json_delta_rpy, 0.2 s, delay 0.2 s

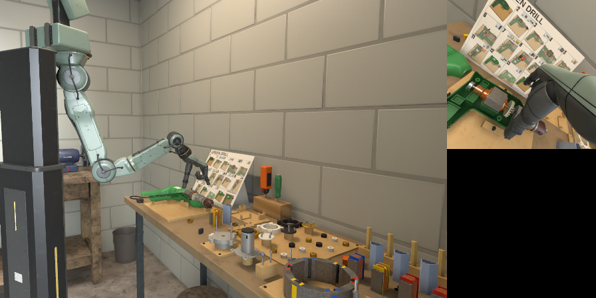R 497 -350 117, 1 -1 -100, 87 -50 1, 83, tips 19 -13 148, 20 125 148, 8 53 92, -13 48 79. Base. Camera -816 -1155 431, 89 44 -9, 45 -89 1

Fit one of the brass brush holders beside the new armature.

{"arm": {"position": {"x": -7.6, "y": -13.4, "z": -0.1}, "grip": 0.61, "thumb": {"thumb_x": 0.0, "thumb_y": 6.4, "thumb_z": 0.3}, "index": {"index_x": -0.1, "index_y": -9.5, "index_z": 0.3}}}
